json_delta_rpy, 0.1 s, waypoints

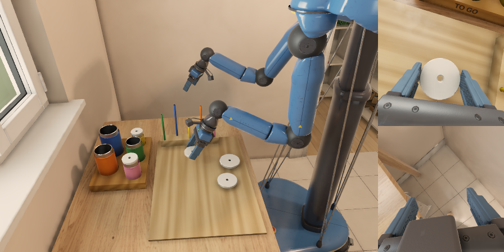R 659 -215 885, 49 0 -87, -12 -99 -6, 94. L 462 288 833, 45 24 -86, 48 -88 0, 71. Base. Camera 95 1162 1587, 33 -77 -55, -93 -36 -5

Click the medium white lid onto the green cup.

{"right": {"position": {"x": 1.0, "y": 0.1, "z": -0.2}}, "left": {"position": {"x": 40.2, "y": 7.5, "z": 31.3}, "rotation": {"roll": 0.0, "pitch": 0.1, "yaw": -0.3}, "grip": 0.65}, "base": {"forward": -0.3, "left": -0.2, "turn_left": 0.0}}
